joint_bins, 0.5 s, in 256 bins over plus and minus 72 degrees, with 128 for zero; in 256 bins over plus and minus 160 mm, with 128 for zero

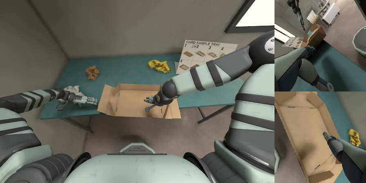R joints 133 17 44 134 42 9 -3, 372 -95 931, -28 -10 -96, 92 27 -29, 24, tips 47 87 63, 22 120 81, 3 127 88, -15 122 82. L joints 104 58 24 74 0 -62 -130, 440 366 830, 1 -21 -98, -3 98 -21, 81, tips 13 31 89, 18 -110 90, 3 -111 91, -11 -111 88. Torso joints 744. Base. Head 0 55. Camera 126 5 1466, 57 0 -82, 0 -100 0

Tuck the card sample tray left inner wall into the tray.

128 127 129 128 128 128 129 104 144 115 134 127 126 130 128 125 132 128 128 128 128 128 128 128 128 128 128 255 128 128 128 128 128 128 128 128 128 128 128 128 128 128 128 128 128 128
